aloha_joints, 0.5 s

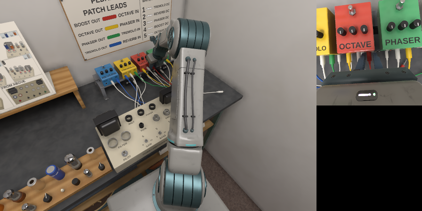R joints 35 43 14 82 8 33 -36, 692 -255 101, 45 4 -89, 6 -100 -1, 23. Torso joints 518. Base. Head -30 50. Camera -9 111 665, 56 -32 -76, -50 -87 0
[0.619, 0.744, 0.248, 1.438, 0.136, 0.570, -0.628, 0.20, 0.518, 0.000, 0.000, 0.000, -0.522, 0.866]

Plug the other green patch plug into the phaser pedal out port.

[0.604, 0.607, 0.169, 1.492, 0.140, 0.636, -0.492, 0.20, 0.518, 0.000, 0.000, 0.000, -0.522, 0.866]
